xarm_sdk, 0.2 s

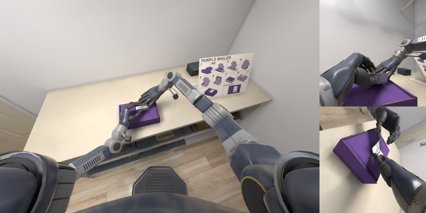R 584 39 61, 25 9 -97, -40 92 -1, 31, tips 56 104 74, 24 145 95, 2 155 100, -18 144 97, -39 121 88. L 472 126 129, 70 -63 -34, -63 -31 -72, 20, tips 15 -29 125, 20 -64 125, 4 -64 125, -12 -65 122, -28 -67 109. Base. Head 0 54. Camera 107 1 652, 59 0 -81, 0 -100 0
right.set_servo_cartesian([584.2, 38.9, 60.8, -179.2, 15.2, -156.5])
right.set_gripper_position(273)
right.move_thumb(55.7, 104.1, 74.1)
right.move_index(24.5, 145.3, 94.8)
right.move_middle(1.6, 154.6, 100.2)
right.move_ring(-17.6, 144.4, 97.4)
right.move_little(-39.1, 120.6, 88.3)
left.set_servo_cartesian([472.1, 125.9, 129.4, -115.6, -37.4, -115.7])
left.set_gripper_position(178)
left.move_thumb(15.0, -29.3, 124.6)
left.move_index(20.5, -64.5, 124.9)
left.move_middle(4.0, -64.3, 125.1)
left.move_ring(-12.2, -65.2, 121.9)
left.move_little(-27.7, -66.6, 109.3)
base.move(0.0, 0.0, 0.0)
head.move(0.0, 53.9)

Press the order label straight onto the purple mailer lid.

right.set_servo_cartesian([574.3, 35.3, 57.1, -177.9, 14.9, -155.6])
right.set_gripper_position(251)
right.move_thumb(55.7, 104.2, 74.1)
right.move_index(28.3, 142.3, 98.4)
right.move_middle(6.4, 152.0, 102.9)
right.move_little(-39.6, 122.9, 84.9)
left.set_servo_cartesian([471.9, 125.7, 129.7, -115.6, -37.4, -115.7])
left.move_thumb(15.1, -29.2, 124.6)
left.move_index(20.5, -64.4, 124.9)
left.move_middle(4.0, -64.4, 125.1)
left.move_ring(-12.1, -65.2, 121.9)
left.move_little(-27.8, -66.7, 109.3)
base.move(0.1, -0.2, 0.0)
head.move(0.1, 53.8)
